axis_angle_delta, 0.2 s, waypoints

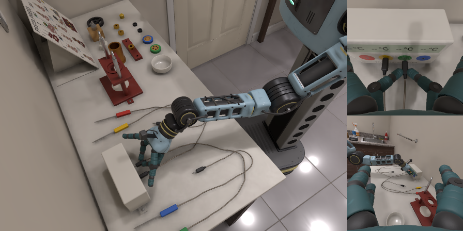R 541 -240 348, 13 99 -7, 97 -11 20, 112, tips 19 -66 131, 19 66 131, -19 66 131, -19 -66 131. L 720 269 62, 74 23 -64, 30 -95 0, 112, tips 19 92 115, 19 -92 115, -19 -11 128, -19 11 129. Base. Camera 647 591 757, -8 -55 -83, -97 22 -5

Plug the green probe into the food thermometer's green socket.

right position: 0.1 0.0 0.0; rotation: -0.99 0.01 0.14 0.1
left position: 0.8 0.3 -0.3; rotation: 0.30 -0.94 -0.14 0.2; thumb: 0.0 0.0 -0.1; index: 0.0 0.0 0.0; middle: 0.0 1.8 -1.0; ring: 0.0 -1.9 -1.0
base: 0.0 0.0 0.0
